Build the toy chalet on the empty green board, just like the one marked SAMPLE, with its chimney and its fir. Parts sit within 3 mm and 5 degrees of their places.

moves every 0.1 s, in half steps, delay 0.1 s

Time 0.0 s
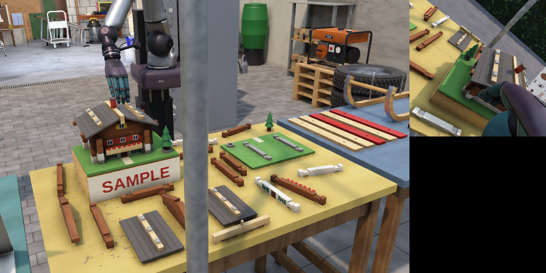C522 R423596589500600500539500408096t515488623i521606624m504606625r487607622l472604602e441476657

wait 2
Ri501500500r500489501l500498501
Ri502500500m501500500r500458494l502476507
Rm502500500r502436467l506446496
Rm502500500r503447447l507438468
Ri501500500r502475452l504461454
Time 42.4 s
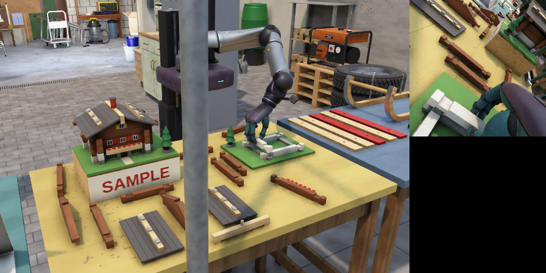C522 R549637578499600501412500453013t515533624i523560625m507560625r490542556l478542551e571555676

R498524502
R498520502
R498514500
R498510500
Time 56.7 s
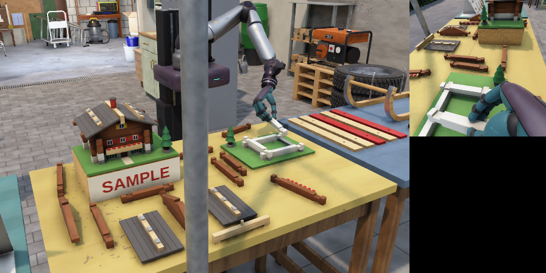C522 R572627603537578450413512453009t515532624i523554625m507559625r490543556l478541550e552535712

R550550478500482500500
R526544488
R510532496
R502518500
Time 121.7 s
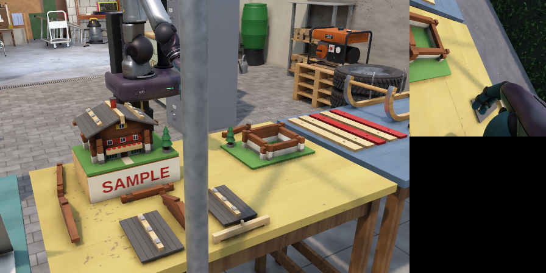C522 R484591565489598481588500452043t514518625i524576625m507576625r490540566l479539559e428474631

R392460449500478500500
R376456445500474500500
R372452445500472500500
R372452445500472500500
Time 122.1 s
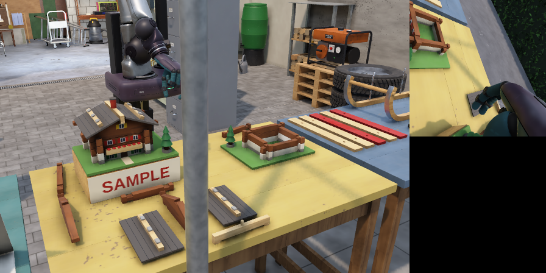C522 R468585558492598480593500463043t514518625i524576625m507576625r490540566l479539559e422475636

R374452443500472500500
R374454441500472502500
R374458439498472502500
R372462439498472502500
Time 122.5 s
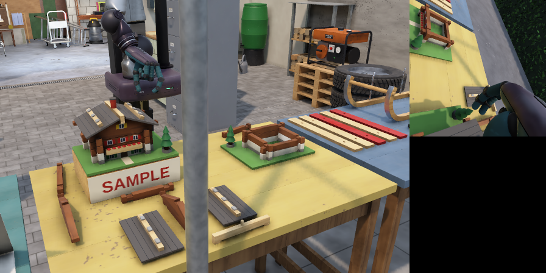C522 R444577548496598479598500480043t514518625i524576625m507576625r490540566l479539559e434474629

R372470437498472500500
R370482437500472500500
R370502437500472500500
R368520439502472500500
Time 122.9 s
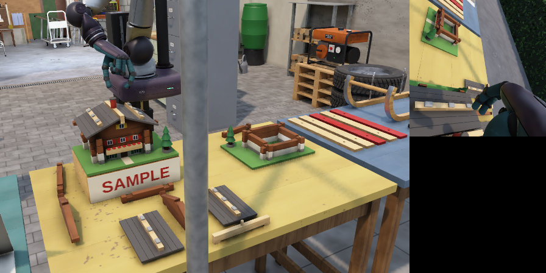C522 R425572539498597477600500494043t514518625i524576625m507576625r490540566l479539559e450480601

R372540441502472500500
R378556443500472498500
R384570447500474498500
R388578451498476500500
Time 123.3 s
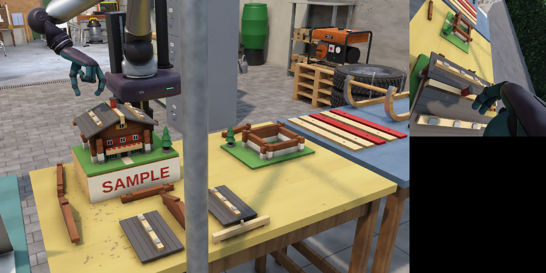C522 R402580528503598478599500513043t514518625i524576625m507576625r490540566l479539559e441493574

R390582453498476500500
R392584453498476500500
R398586454498478500500
R408592458498480500500
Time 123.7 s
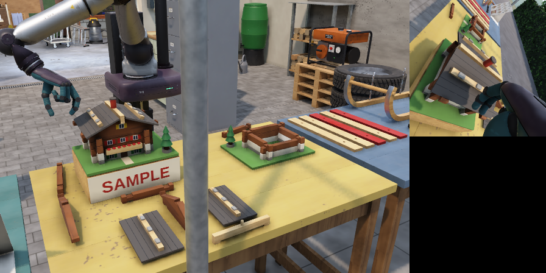C522 R384594520506597478597500526043t514518625i524576625m507576625r490540566l479539559e425510559

R428596468498484500500
R450598480
R474598490498494502500
R488598496
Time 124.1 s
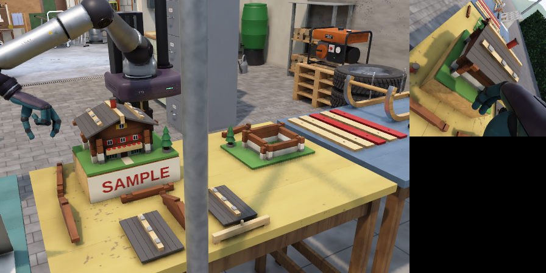C522 R374610515508597479594499533043t514518625i524576625m507576625r490540566l479539559e414524553

R498596500
R500594502500500500500
R500584504
R500572504
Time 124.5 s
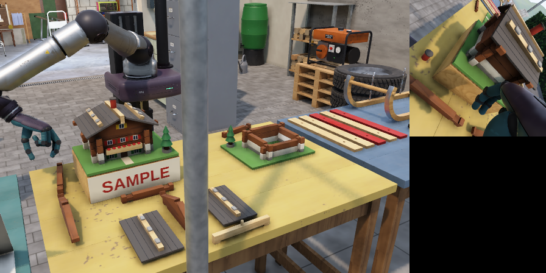C522 R373626515508597479594500534043t514518625i524576625m507576625r490540566l479539559e412533549

R504554504
R510540508
R518528512
R526520516
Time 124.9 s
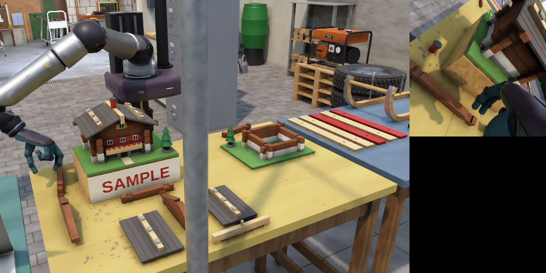C522 R375635515508597479594500534043t514518625i524576625m507576625r490540566l479539559e411538548

R528514516
R524508514
R516506512
hold
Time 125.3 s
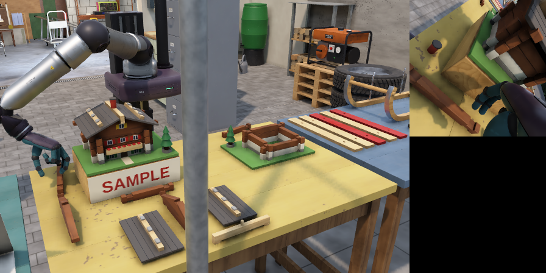C522 R378637517508597479594500534043t514518625i524576625m507576625r490540566l479539559e414537548

hold
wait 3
R502498502
R504498504
hold
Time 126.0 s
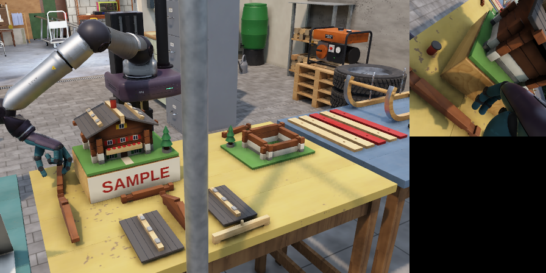C522 R379637518508597479594500534043t514518625i524576625m507576625r490540566l479539559e415537548

hold
hold
R502500502t501502500i499499500m500499500
R506510506t501506500i499495500m500495500
R510524508
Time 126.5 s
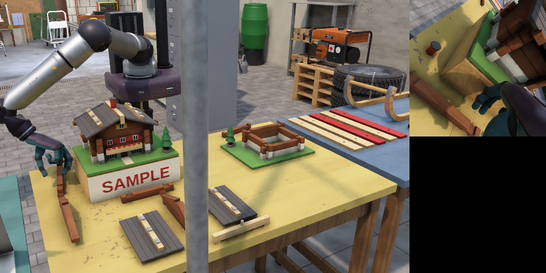C522 R379637518508597479594500534042t515519625i524576625m507576625r490540566l479539559e415537548

R512534510t500505500i500496500m500495500
R510538508t500504500i500496500m500495500
R508536508t499504500i500496500m500495500
R506532506t500504500i500496500m500495500
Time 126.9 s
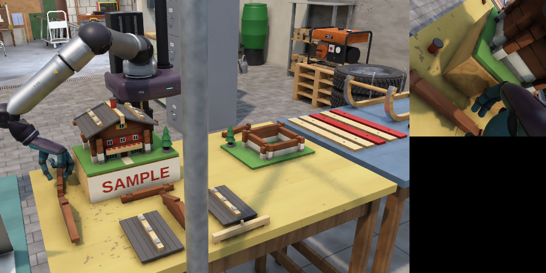C522 R381644519508597479594499534028t515525625i523569625m507568625r490540566l479539559e415540547

R504524504t500505500i500496500m500495500
R502516502t500505500i500496500m500495500
R502508502t500505500i500496500m500495500
Rt500505500i500496500m500495500
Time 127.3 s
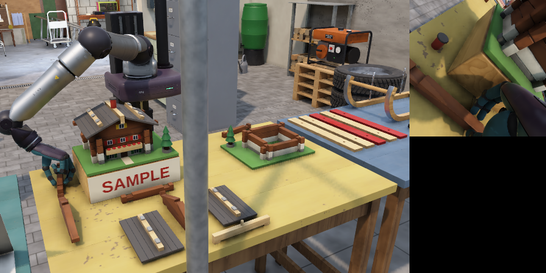C522 R382647519508597479594500534018t515531625i523564625m507562625r490540566l479539559e415542546

Rt500500499i500496500m499500500
Rt500500499i500496500
Ri500495500m500501499
Rt501510498i500497499m500495498
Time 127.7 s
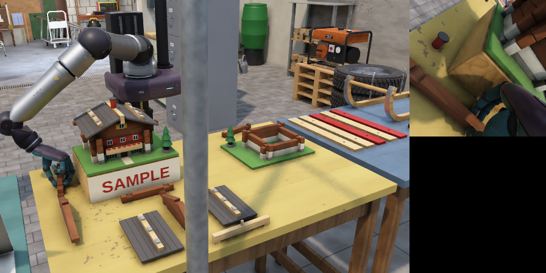C522 R382647519508597479594500534017t515530624i523561626m506562625r490540566l479539559e415542546

Rt502519495i499494498m500491497r500500497l500500498
Rt503526491i498491496m500488496
R500494502t502523492i498490496r500500497l501500497
R500486502i498489496r500500497l501501497
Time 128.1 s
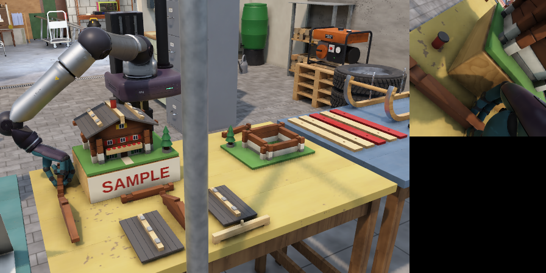C522 R382647519508597479594500534013t515533624i523561625m507561625r490540563l479539557e415542546

R498474502r500500497
R496460500l500500498
R488452496r500500497l500500498
R480446492
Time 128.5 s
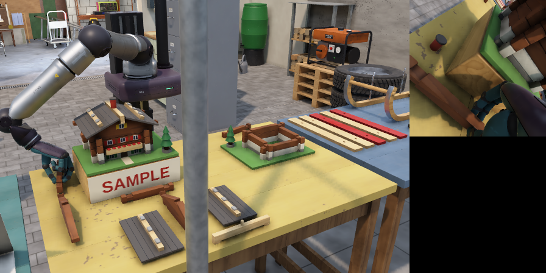C522 R381642519508597479594500534013t515533624i523561625m507561625r490540560l479539554e415539547

R474446488i499490496m498489495r500501497l500501498
R470446486
R472438486
R476424488r499501499l500501499
